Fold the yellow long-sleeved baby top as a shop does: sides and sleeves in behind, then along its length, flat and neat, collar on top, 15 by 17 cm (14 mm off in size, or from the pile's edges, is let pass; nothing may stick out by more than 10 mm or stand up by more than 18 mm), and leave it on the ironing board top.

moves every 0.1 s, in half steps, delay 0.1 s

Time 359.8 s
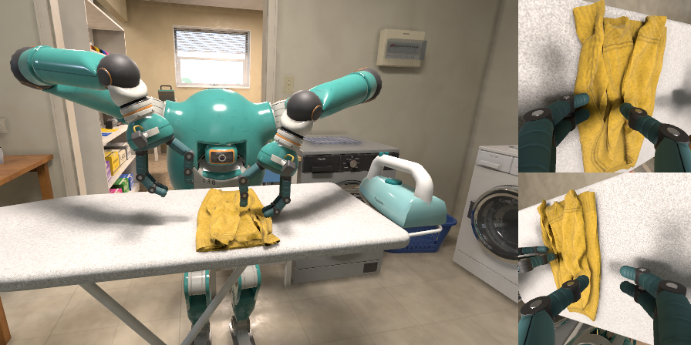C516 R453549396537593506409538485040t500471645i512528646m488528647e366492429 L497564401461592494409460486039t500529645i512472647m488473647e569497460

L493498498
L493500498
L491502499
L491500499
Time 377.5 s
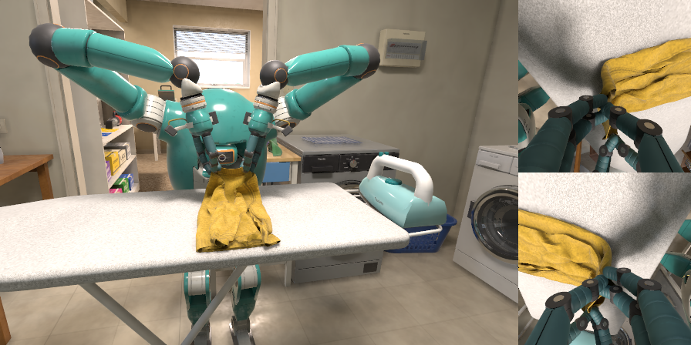C516 R469548428528596500457513590000t500496644i512506647m488496644e379480430 L491549431474596491487487402000t500503645i512495646m488499646e570480473

R502478482504510499500 L502478484504490500500
R503478480504510499500 L503476480504490500500
R503478480504510500500 L503478480504490500500e491490499
R505478479504510500500 L502478478503488501500e491490499
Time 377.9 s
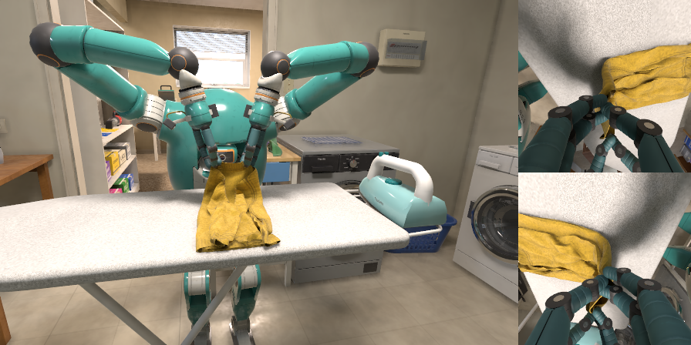C516 R470543424528596500464510593000t500496644i512506647m488496644e379479430 L491544427474596492495490401000t500503645i512495646m488499646e569479472

R506478476504510500500 L504478477503490501500e491492499
R505478474503510501500 L503478475504490500500
R503478475503510501500 L503478475505490502500
R503478475504508500500 L503478475503492501500
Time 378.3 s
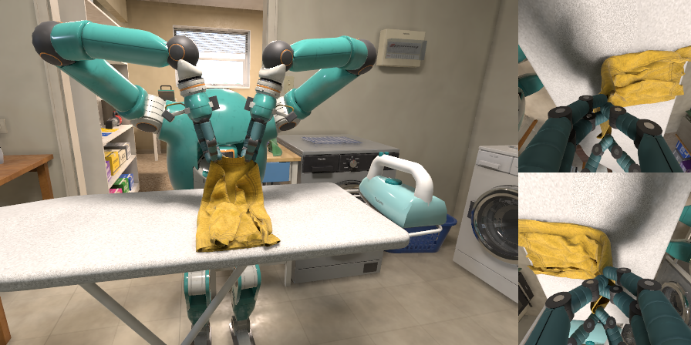C516 R471538419528596501471507595000t500496644i512506647m488496644e381478430 L492540422474596492502493400000t500503645i512495646m488499646e567477472

R504480473504508500500 L503482475503494501500
R504482473503506501500 L503482473504494500500
R504484473503506501500 L504484473504494500500
R504484473504506499500 L505484474503494501500
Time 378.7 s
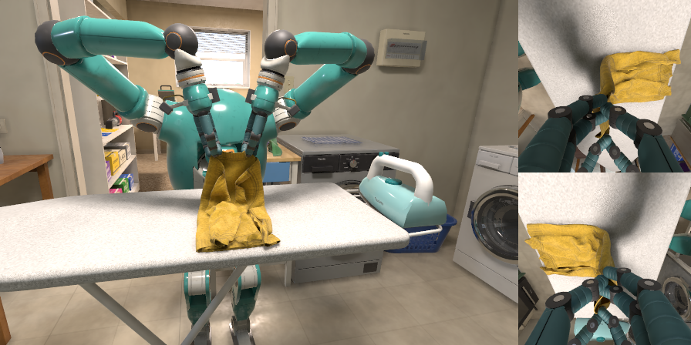C516 R471534413527596502476505597000t500496644i512506647m488496644e383478430 L493535416473596494507496400000t500503645i512495646m488499646e565477470

R505486474504506499500e513494499 L504486477503494501500
R504486477503504501500 L503488480503496501500
R505488479 L503490480503496501500
R504490481502502499500 L504492481
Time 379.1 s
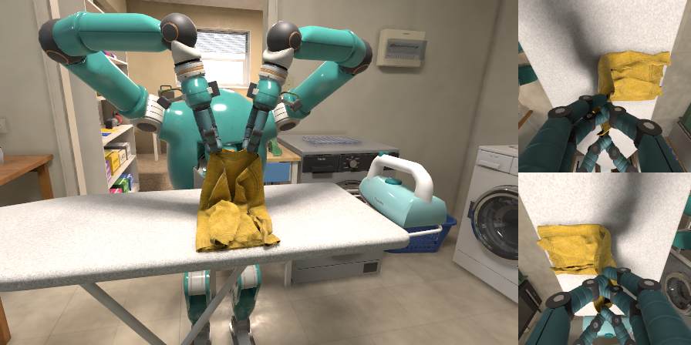C516 R472531408527596504480502598000t500496644i512506647m488496644e385477429 L494533412473596495511498401000t500503645i512495646m488499646e563477468

R502492484502502499500 L502492484502498499500
R500496489 L500494489
hold
hold
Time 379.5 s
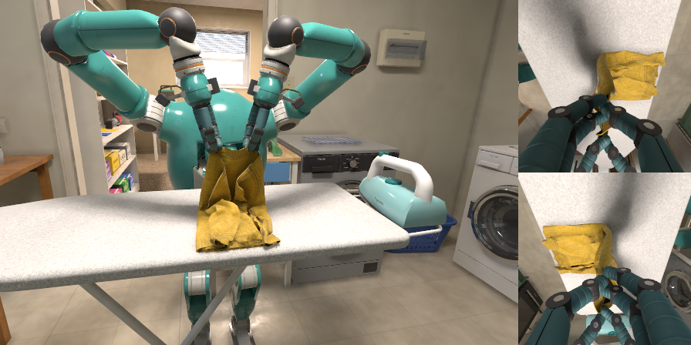C516 R473530405527596504481501598000t500496644i512506647m488496644e387478428 L494531409473596496512499401000t500503645i512495646m488499646e561478466

hold
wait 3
R500500494503502501500 L502502495503498501500
R501502485 L504504488
R501504480503502501500 L505506481503498501500
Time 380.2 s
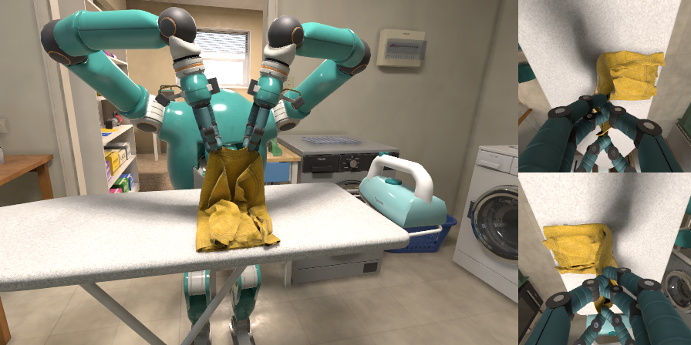C516 R473530404527596505481501598000t500496644i512506647m488496644e387478428 L494531408473596496513499401000t500503645i512495646m488499646e561478466

R500506478503502501500 L507506478504498500500
R500508477504502500500 L507506478
R501508474 L507508478504498500500
R501508474504502500500 L506510476
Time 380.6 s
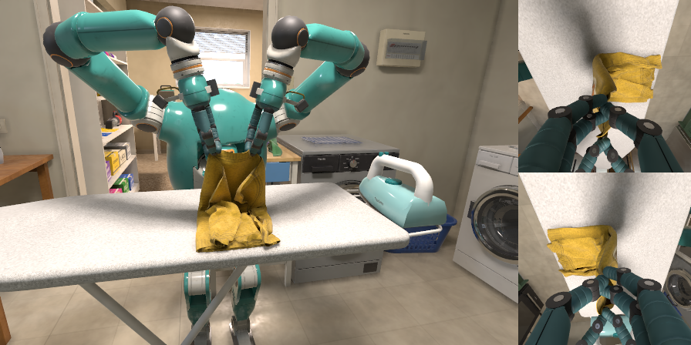C516 R473531400527596507483498598000t500496644i512506647m488496644e389480427 L496533404472596498514502401000t500503645i512495646m488499646e559480463

R503510473 L505512474503498501500
R503514473504500500500 L507512474504498500500
R503514473 L507514474
R504516471503500501500 L506516472503500501500
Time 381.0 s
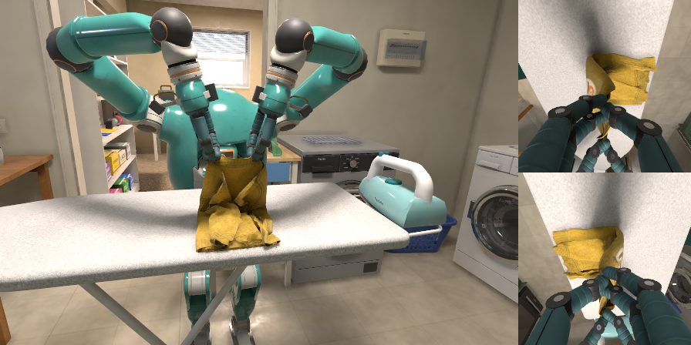C516 R473533394526596509483495598000t500497644i512506647m488496644e392482424 L497535399472596501515505401000t500503645i512495646m488500646e557482460

R504518471503500501500 L504518473503500501500
R504522473504500500500 L504522473504500500500
R504524473 L504524473
R504524473502500499500 L503526475502500499500
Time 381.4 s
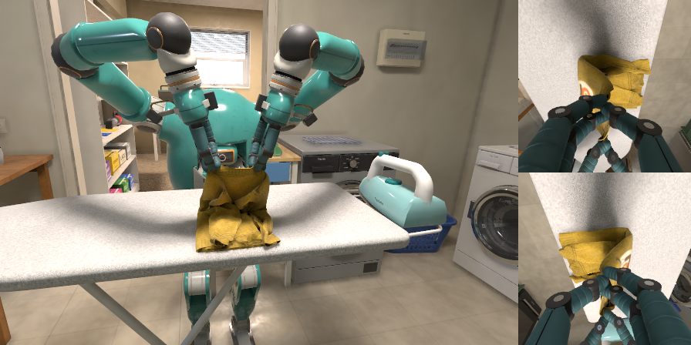C516 R474537388526596512483492598000t500497644i512506647m488496644e396486422 L498539393472596503515508401000t500503645i512495646m488500645e554486455

R503524475503500501500 L504526477504500500500
R503524480504500500500 L503524480
R503526480 L503524480503500501500
R504524481502498499500 L502522482
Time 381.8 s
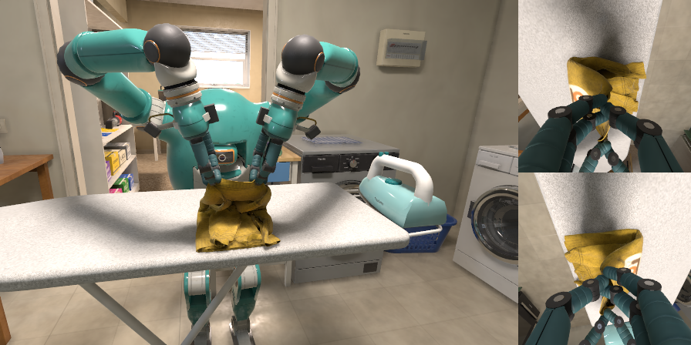C516 R474543383525596515483489598000t500497644i512506647m488496644e400490419 L499544388471596506514511402000t500503645i512495646m488500645e550491451

R502524484 L502524484502500499500
R503522486503500501500 L503522486502500499500
R501522487 L502522489503500501500
R502520489 L502520489
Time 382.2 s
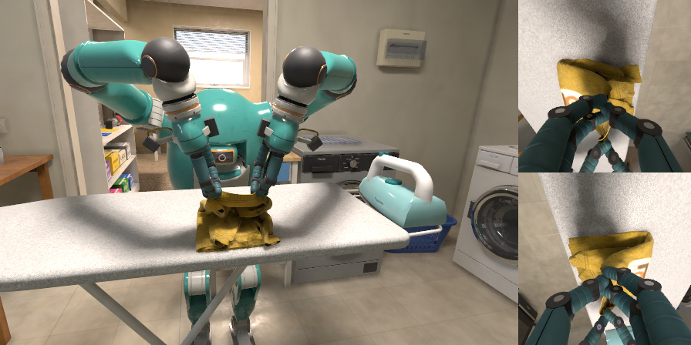C516 R475548379525595516483488598000t500497644i512506647m488496644e403494417 L500549385471596507514512402000t500503645i512495646m488500645e548494448

R503518490502500499500 L500518489502500499500
R502516493 L501514491
R500514494 L502514493
R500508496 L501508497501500502500
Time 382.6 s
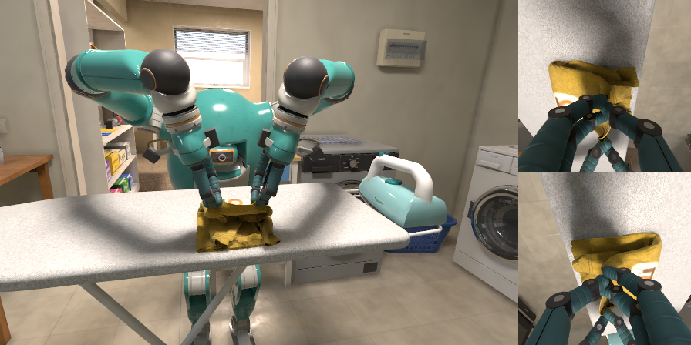C516 R475552377525595518482486597000t500497644i512506647m488496644e405496416 L500553383471595509514513402000t500503645i512495646m488500645e546497447

hold
L500500500500500500500
L500500500
hold
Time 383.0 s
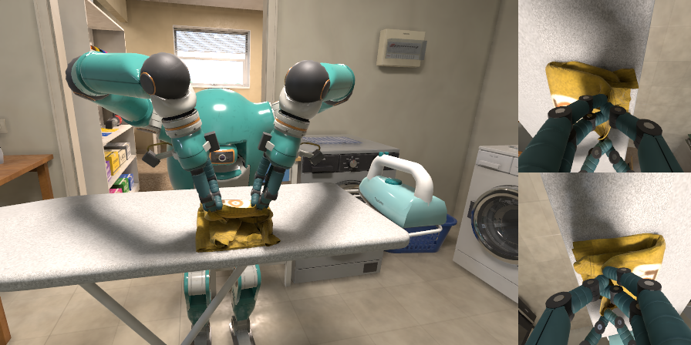C516 R476553377525595518482486598000t500497644i512506647m488496644e405497416 L500554382471595509514514402000t500503645i512495646m488500645e546498446

hold
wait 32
R499504498501500502500 L501502497
R500506496503500501500 L500506496502500499500
R502510495503500501500 L500508496504500499500
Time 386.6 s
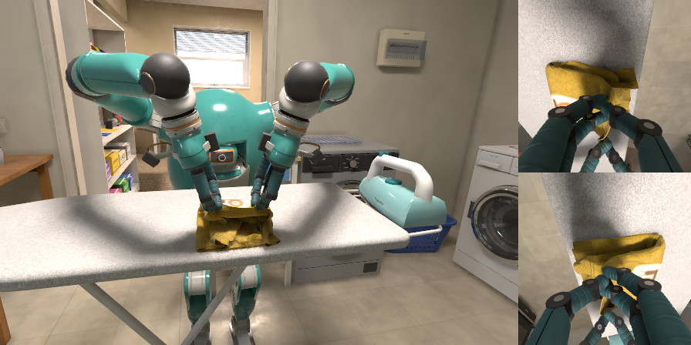C516 R475553376525595518483486598000t500497644i512506647m488496644e406497416 L500554382471595509514513402000t500503645i512495646m488500645e545498446

R502512495503500501500 L500510496
R500514496 L502512493502502499500
R500512494503498501500 L502512493504502499500
R500514494503498503500 L500512494504500500500
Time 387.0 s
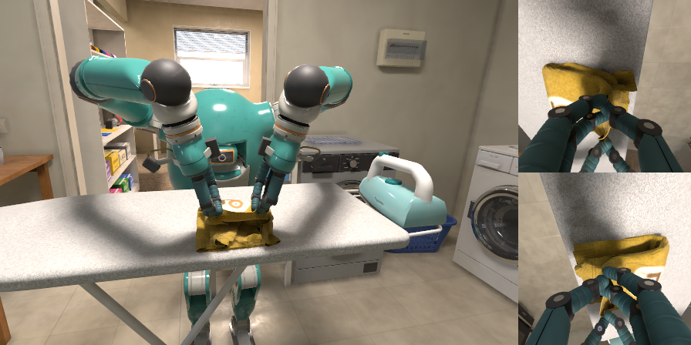C516 R476555375524595520483484597000t500497644i512506647m488496644e408499415 L500556381472595511513515402000t500503645i512495646m488500645e543500445

R502514493503500503500 L500512494504500499500
R502514495 L502514495504500499500
R500514496503500501500 L500514496
R500516496503500503500 L500512496502500499500
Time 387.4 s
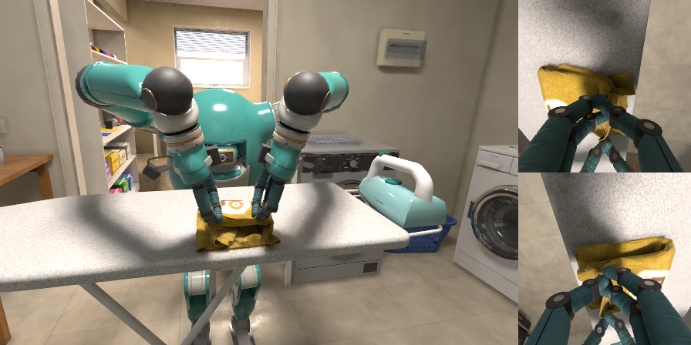C516 R476558374522595522482482597000t500497644i512506647m488496644e411502415 L500559380473595514513518403000t500503645i512495646m488500645e539503443

R501514497 L501510497504500499500
R501510497501498502500 L501510497
R499508498 L501508497502500499500
L501504497
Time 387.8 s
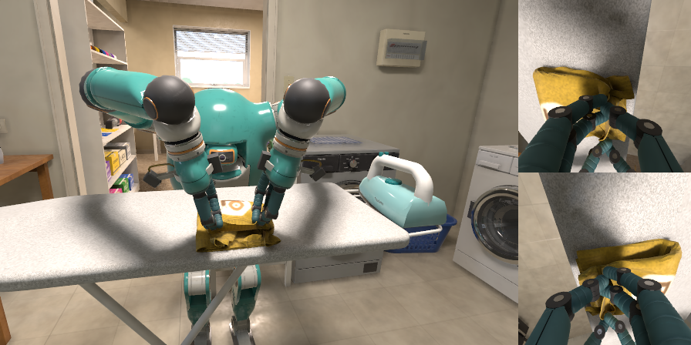C516 R476561373521595524482480596000t500497644i512506647m488496644e413504414 L500562379473595516513520403000t500503645i512495646m488500645e537505442

R500502500
hold
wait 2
R500494500 L501494502
R501488502 L500490504
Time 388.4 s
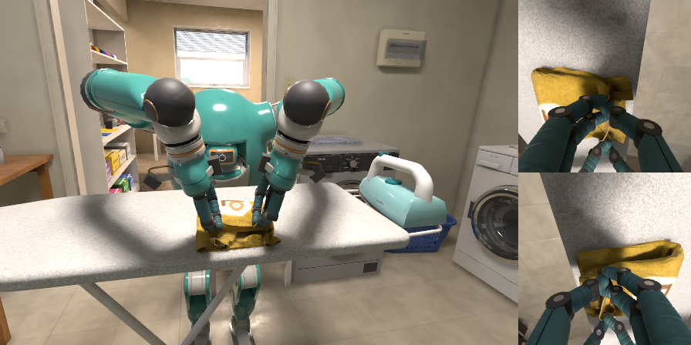C516 R476562373521595524482480596000t500497644i512506647m488496644e413504414 L501562379473595516513520403000t500503645i512495646m488500645e537506441

R500484504 L500484504499500503500
R498482507499502498500 L500482506
R498478507 L498482507
R498478507499500498500e490480506 L497482510498500501500e510478509
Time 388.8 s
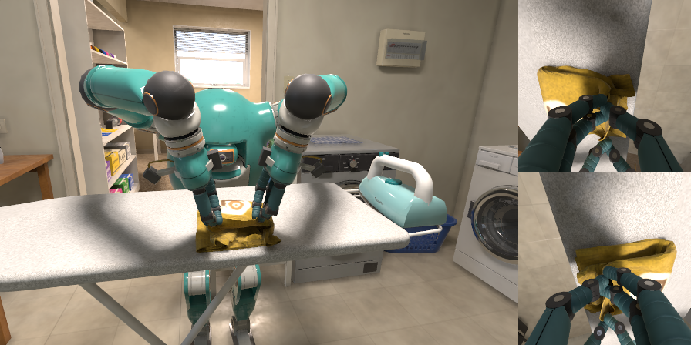C516 R476559374521595523482480596000t500497644i512506647m488496644e412502415 L501559380472595516513520403000t500503645i512495646m488500645e538504442

R499480509 L499482509
R498480511499500498500 L500480511498500501500
R498480511 L498482511
R497482510 L498482511
